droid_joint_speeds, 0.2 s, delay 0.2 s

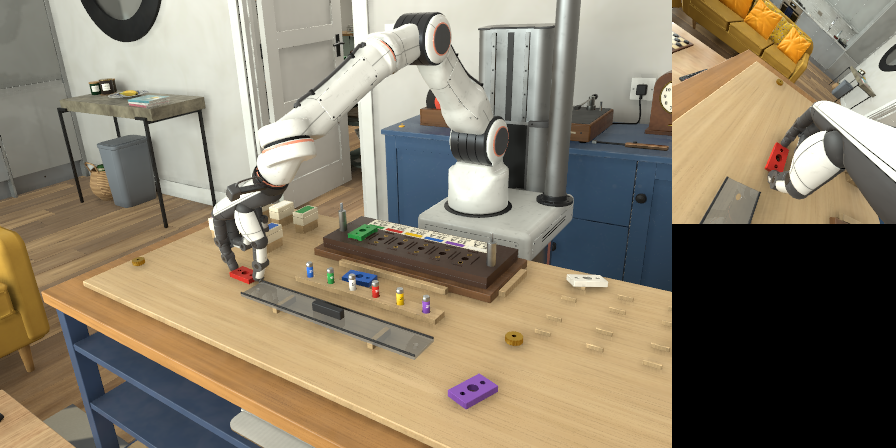R joints 4 36 77 -64 85 79, 708 -177 874, 0 -1 -100, -5 -100 1, 31, tips 22 30 177, 22 103 178, 9 62 104, -14 57 93, -30 55 84. Torso joints 407. Base. Camera 1372 619 1358, -71 -60 -37, -62 78 -7

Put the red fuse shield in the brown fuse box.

[0.00, 0.01, -0.01, 0.00, 0.00, 0.00, 0.97, -0.004, -0.013, 0.006, -0.005, 0.005, 0.005, 0.000, -0.002, -0.010, 0.000, 0.000, -0.014, 0.002, 0.003, -0.009, -0.001, 0.000, 0.000, 0.00]
